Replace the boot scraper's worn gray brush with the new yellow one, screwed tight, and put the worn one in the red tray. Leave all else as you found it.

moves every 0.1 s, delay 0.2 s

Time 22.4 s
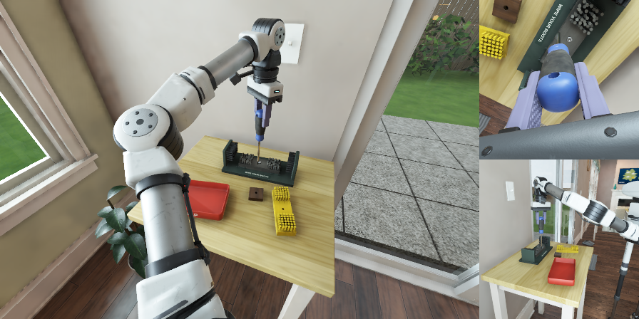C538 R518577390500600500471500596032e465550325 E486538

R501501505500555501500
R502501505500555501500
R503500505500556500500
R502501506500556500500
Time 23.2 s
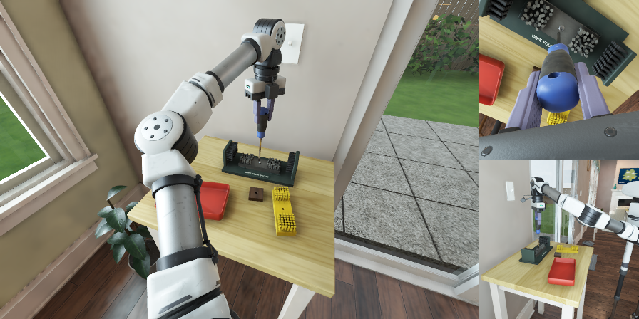C538 R520578394500600499593500536032e470553328 E486538

R501501503500535500500
R501500502500522500500
R500499501500510500500
hold
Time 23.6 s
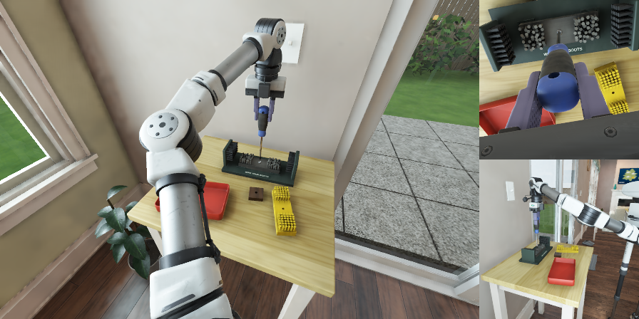C538 R520577396500600500595500469032e472553329 E486538

R500500500500501500500
hold
hold
R499503498
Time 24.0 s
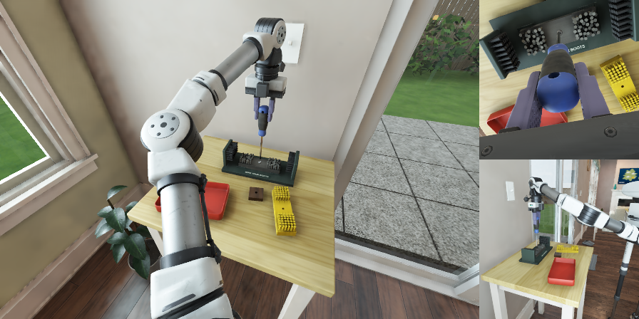C538 R520577396500600500593500463032e472553329 E486538

R499506497
R499506498
R500505499
R500504500
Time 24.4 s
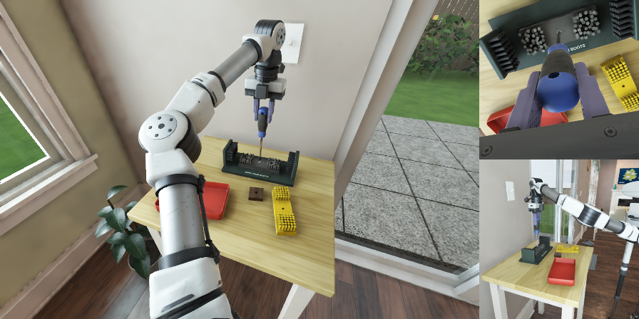C538 R520579396500600500593500463032e471554329 E486538

R500504500
R500503500
hold
hold
